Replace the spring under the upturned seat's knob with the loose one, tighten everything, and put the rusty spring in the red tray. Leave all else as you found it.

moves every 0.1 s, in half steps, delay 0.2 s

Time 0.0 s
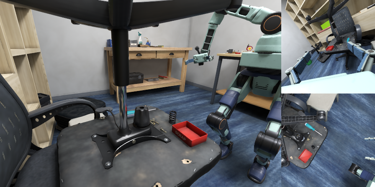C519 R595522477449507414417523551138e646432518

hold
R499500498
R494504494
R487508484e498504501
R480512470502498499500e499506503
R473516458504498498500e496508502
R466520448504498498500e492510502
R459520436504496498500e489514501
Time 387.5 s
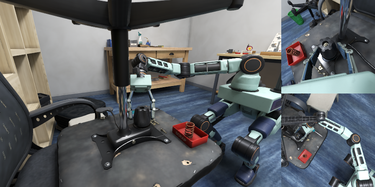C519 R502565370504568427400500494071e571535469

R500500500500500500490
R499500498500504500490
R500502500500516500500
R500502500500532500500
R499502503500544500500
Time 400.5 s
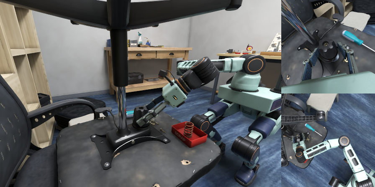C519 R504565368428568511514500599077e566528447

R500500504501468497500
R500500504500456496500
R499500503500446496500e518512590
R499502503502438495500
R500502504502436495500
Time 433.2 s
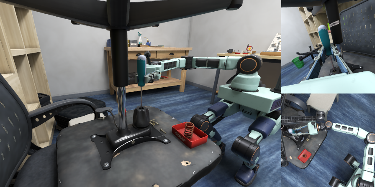C519 R502527370468500405405500532021e586525499

R504504498500550500500e494508494
R504502498500550500500
R503502496500550500500
R503502496500552500500
R503502496500552500500
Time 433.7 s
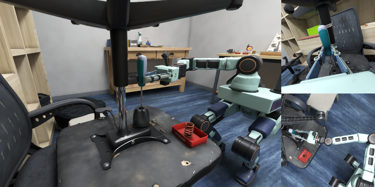C519 R503527369429499430430500571021e587528500

R501500497500552500500
R500500496500550500500
R500500496500548500500
R501500497497540499500
R501498497497530499500
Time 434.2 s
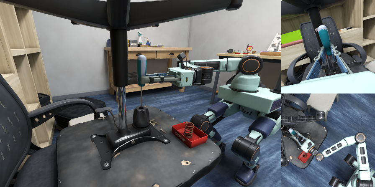C519 R504527368404500471471499596021e573530477

R501492497
R500486500500496500500
R499488503498474501500
R498494505499458503500
R499496507501444502500
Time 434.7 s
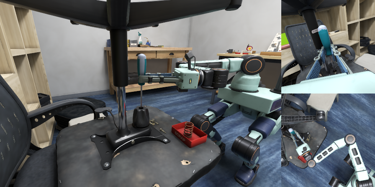C519 R504526368400500491491499600021e568530462

R501498506501438502500
R501500506500436500500
R500502504500434500500
R497500508500432500500
R497500508500434500500
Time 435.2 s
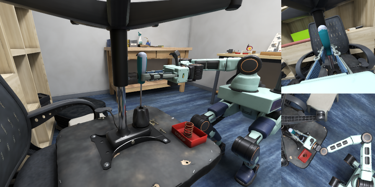C519 R503525369416498445445500584021e582529493

R496500505500434500500
R493500504502434499500
R492498502502436499500
R494496501502438499500
R496498497504442498500
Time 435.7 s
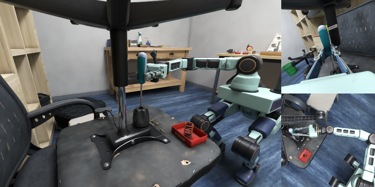C519 R502525370464498407407500536021e587526500

R496498497504450500500
R498498496503462501500
R500500496500480500500
R501500497
hold
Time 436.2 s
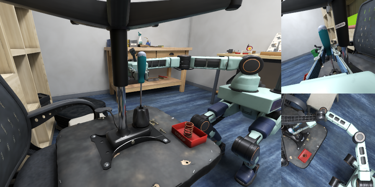C519 R501524371511500401401500489021e572522475

hold
R499512503500510500500e514516531
R500520504500518500500
R501514502
R504506495500504500500
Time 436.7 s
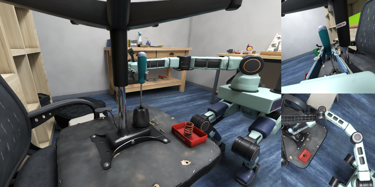C519 R501525370514501401401500486021e572523475

R502504499
R501504506
R502506504
R504506495502502499500
R503506496502512499500
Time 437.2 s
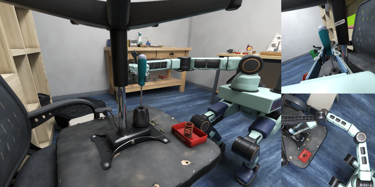C519 R501526371508500400400500492021e574525480

R500504500500522500500
R501504502500536500500
R503504501500546500500
R504504500500548500500
R506504499500550500500
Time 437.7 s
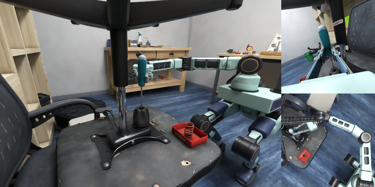C519 R502527370491500400400500509021e580525491

R505504497500550500500
R504504498500550500500
R504504498500550500500e499498498
R504504498500550500500
R503502496499550498500
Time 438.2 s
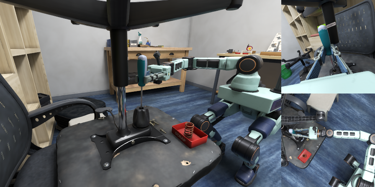C519 R503527370447500415415499553021e589527502

R503502496501552497500
R502502495502550499500e449508430
R502500495500550500500
R500500496497550499500
R500500496497550499500
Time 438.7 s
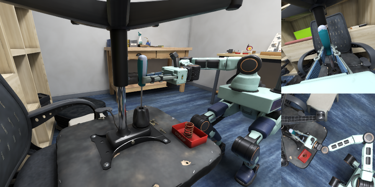C519 R504527369414500450450499586021e581527491

R500500496497544499500
R500498496497534499500
R501492497497518499500
R502488499498502501500
R499488503498480501500
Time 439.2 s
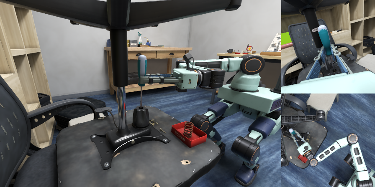C519 R504527368401500490490499599021e568529463

R498492505501462502500
R499494507501448502500
R500498504499438503500
R499500507498434501500
R499500507500434500500
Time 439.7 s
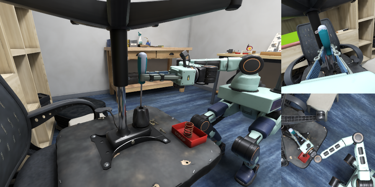C519 R504525369405499468468500595021e574528479

R499500507501434502500
R497500506500434500500
R495500507502434499500
R494498506502434499500
R493498504502436499500
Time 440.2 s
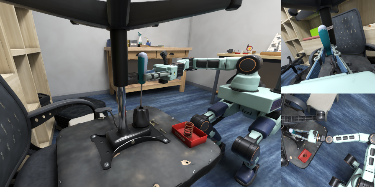C519 R503525370441497420420500559021e590527502

R493498499502440499500
R495496498502444499500
R496498497503448501500
R496498497503456501500
R498498496502472499500
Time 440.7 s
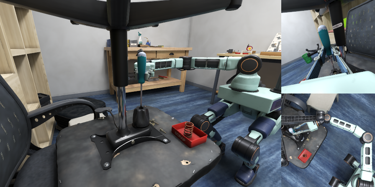C519 R501524371496499400400500504021e579525488

R501498497500488500500
hold
hold
hold
hold
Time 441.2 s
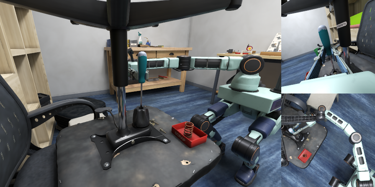C519 R501524371519500402402499481021e570523471

R499510503500508500500
R498520505500516500500e520522551
R499516503499514498500e518516543
R503506496e506504515
R502504499e501502502
R499504507
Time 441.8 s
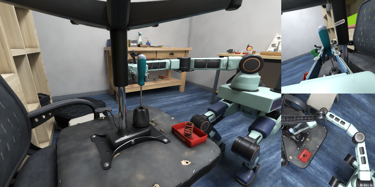C519 R501526371511499401401500489021e573525478

R501504502
R503506494501502502500
R502506495501510502500
R499508503502522499500
R502508504502536499500
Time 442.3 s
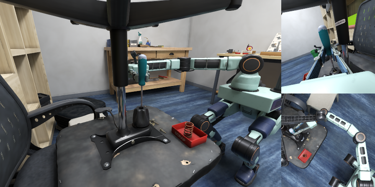C519 R501526371510499400400500490021e574526479

R504508500502546499500
R506510499502550499500
R506508499502550499500
R506508499502550499500
R506508499502550499500
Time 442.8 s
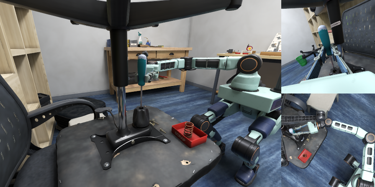C519 R502526370475499403403500525021e585526497

R505508497502548499500
R504508495501550497500e488494486
R504508495499550498500e473488471
R504506495500548500500e460494451
R502506495501550497500
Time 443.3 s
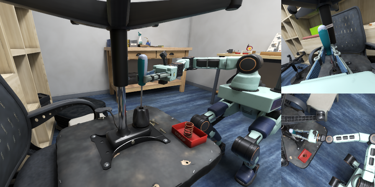C519 R504526370433499426426500567021e589526501

R502506495501552497500
R502504495500552500500
R502504495499548498500
R500504496497542499500
R502500495497534499500
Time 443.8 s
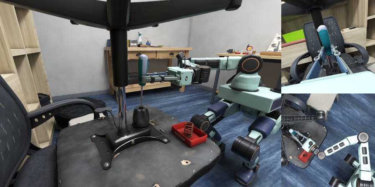C519 R505527369406499465465499594021e575527481

R503492496499520498500
R501488497499504498500
R499488503499482498500
R497492506501462502500
R497496506501446502500
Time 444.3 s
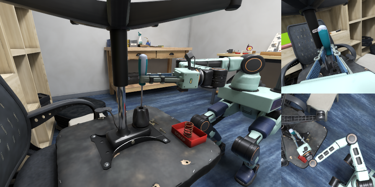C519 R505526368401500489489500599021e568527464

R498498505500438500500
R499498507500436500500
R499500507500434500500
R497500506500434500500
R494500506500434500500
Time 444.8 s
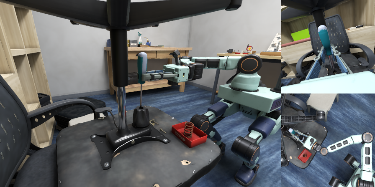C519 R504525369417499445445500583021e583525494

R494500506500434500500
R494500506502434499500
R493500504502436499500
R492498502500440500500
R493498499500446500500e440498407
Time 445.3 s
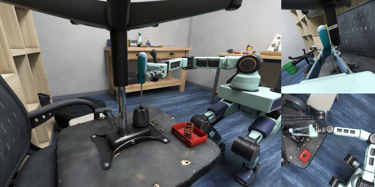C519 R502524371465499406406500535021e588525500

R495498498502452499500
R496496497502458499500
R500496496500470500500
R502500495500486500500
R501500497500496500500
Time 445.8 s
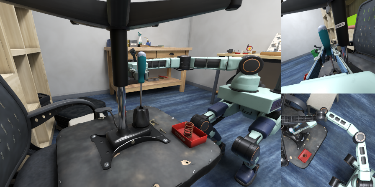C519 R501524371511500401401500489021e572523475

R500500500
hold
hold
R504508498500510500500
R506514499500518500500
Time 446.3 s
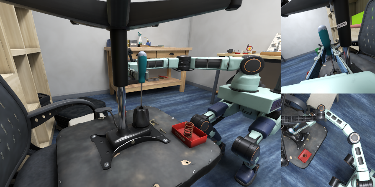C519 R501524371521500402402500479021e569523468

R505514502
R503512501500504500500
hold
hold
hold
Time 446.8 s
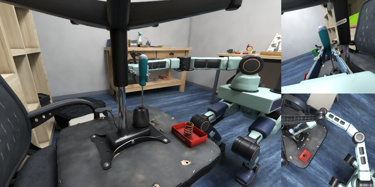C519 R502526370513500401401500487021e573524477

R494504506
R491504509
R495504503
R500502496
R502500499
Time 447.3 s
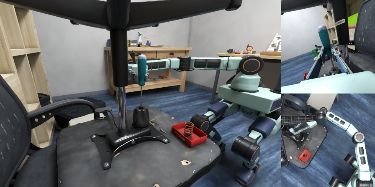C519 R501527371513500401401500487021e573524477

R502500504
R503500501e501512502
R503500496e499510498
R501502497e499500498
R500502500
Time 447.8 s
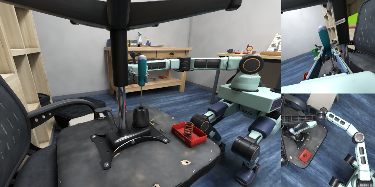C519 R501527371512500401401499488021e573525477

R498502501
hold
hold
R501504502500510500500
R503504501500524500500
R504504500500536500500
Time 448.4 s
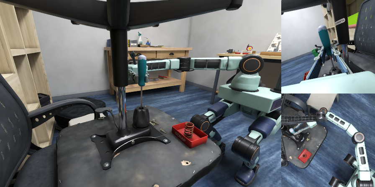C519 R501527371513500401401500487021e573525477

R506504499503544501500
R508504498501550502500
R508504498500550500500
R506504499500548500500
R505504497500548500500
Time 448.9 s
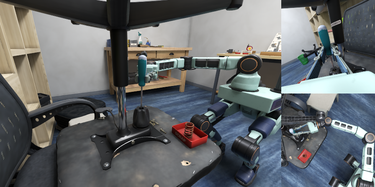C519 R502527371478500402402500522021e585525497

R505504497500550500500
R504504495500550500500e494500494
R503502496500550500500
R503502496500550500500
R503502496500550500500
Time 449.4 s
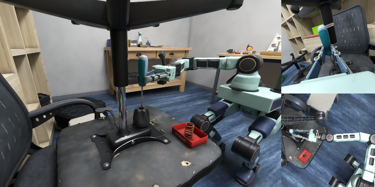C519 R504527370436500423423500564021e589527502

R503502496500548500500
R502500495500548500500
R502500495500548500500
R502500495498544501500
R501498497497534499500
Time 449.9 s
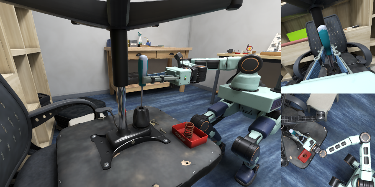C519 R505527369409500460460500591021e577528485

R500492500497518499500
R500488500499502498500
R499488503500482500500
R498490505500462500500
R497496506500448500500
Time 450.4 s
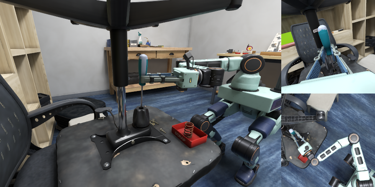C519 R505526368401500483483500599021e570529468

R498498505500440500500
R497500506500436500500
R497500508502434499500
R497500508502434499500
R497500506500436500500
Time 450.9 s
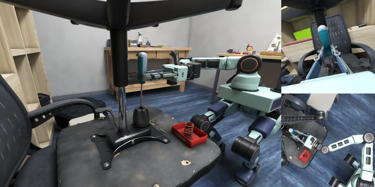C519 R504525369419500441441500581021e584526496

R494500506500436500500
R492498506500436500500
R494498506500438500500
R495498503500442500500
R496498500500444500500e439498401
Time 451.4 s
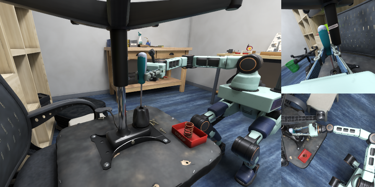C519 R502524371468500405405500532021e587523500

R496498497500454500500
R496498497502460499500
R496496497500470500500
R501498497500484500500
hold
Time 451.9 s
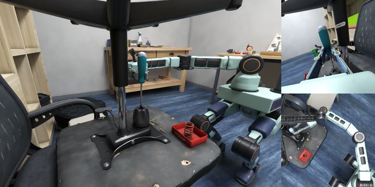C519 R501524372516500401401500484021e571522473

hold
R499500498
hold
hold
R502500499500514500500
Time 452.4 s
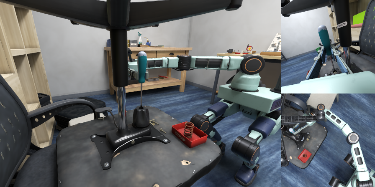C519 R501524371523500403403500477021e569521465

R503500501500528500500
R505498504500538500500
R505500502500542500500
R507500501498546501500
R507502501498550501500
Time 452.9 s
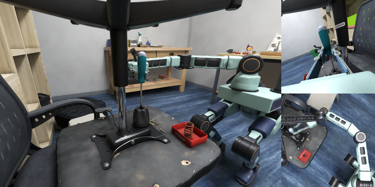C519 R501524371506501400400500494021e575521482

R507502501500554500500
R507500501500554500500
R508498498500554500500
R508498498498556501500e505512509
R505500497498556501500e488510486
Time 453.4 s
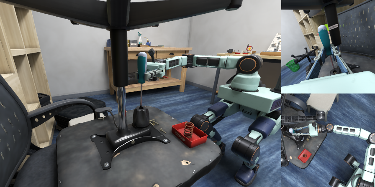C519 R503524371459500409409500541021e589522502

R503496496498554501500
R503500496500552500500
R503500496500552500500
R500500496500548500500
R500500496500544500500
